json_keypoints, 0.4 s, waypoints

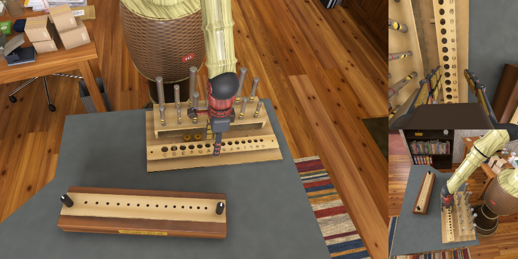R 616 -138 70, 0 0 -100, 91 -42 0, 61. Camera 1012 -478 860, -49 32 -81, 52 85 2
{"arm": {"points": [615.4, -137.3, 190.1, 579.0, -120.7, 70.0, 652.2, -154.5, 70.2]}}

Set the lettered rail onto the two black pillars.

{"arm": {"points": [603.5, -129.7, 178.9, 566.0, -113.2, 59.1, 639.4, -146.6, 58.6]}}
